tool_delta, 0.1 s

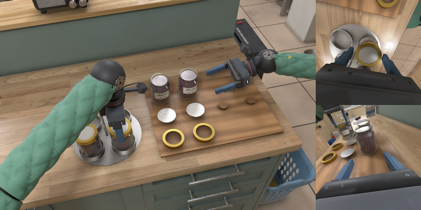R 174 764 779, -95 26 -20, -21 0 98, 90. L -149 708 538, 0 100 0, 16 0 -99, 84. Camera 811, -3 75 66, 100 5 0

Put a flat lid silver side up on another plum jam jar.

R500500500 L500500495
